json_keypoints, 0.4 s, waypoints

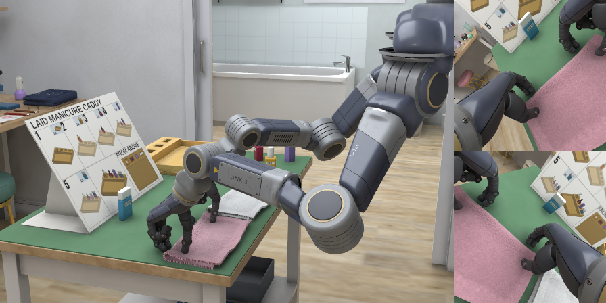R 545 57 17, -8 3 -100, 99 14 -8, 36, tips 15 21 124, 24 72 126, 7 72 125, -10 40 66, -21 39 59. L 550 226 17, -9 -1 -100, -97 25 8, 35, tips 15 -22 124, 24 -72 125, 6 -73 125, -10 -40 66, -21 -39 60. Base. Camera 112 1316 556, 27 -92 -27, -96 -28 -1
{"right": {"points": [554.4, 53.6, 136.6, 517.1, 52.9, 19.2, 572.1, 60.9, 14.9], "thumb": [14.6, 21.5, 124.1], "index": [23.8, 72.1, 125.5], "middle": [6.5, 72.5, 125.3], "ring": [-9.9, 40.2, 66.0], "little": [-21.0, 39.1, 59.4]}, "left": {"points": [560.0, 227.3, 136.5, 522.9, 232.5, 19.2, 576.4, 218.8, 14.7], "thumb": [14.7, -22.0, 124.4], "index": [23.8, -72.2, 125.3], "middle": [6.2, -72.5, 125.2], "ring": [-9.9, -40.1, 66.0], "little": [-20.9, -39.5, 59.7]}, "base": [0.0, 0.0, 0.000]}

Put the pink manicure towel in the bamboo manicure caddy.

{"right": {"points": [554.2, 53.8, 135.3, 528.3, 54.5, 17.0, 560.6, 59.4, 14.5], "thumb": [14.6, 26.5, 124.1], "index": [23.8, 62.3, 125.6], "middle": [6.5, 64.2, 125.3], "ring": [-9.9, 40.3, 65.8], "little": [-21.6, 38.9, 59.4]}, "left": {"points": [559.4, 228.0, 134.8, 529.5, 230.4, 16.8, 569.4, 220.6, 13.7], "thumb": [14.8, -29.0, 124.7], "index": [23.8, -64.0, 125.3], "middle": [6.2, -64.3, 125.2], "ring": [-10.0, -40.5, 65.8], "little": [-20.6, -39.5, 59.9]}}
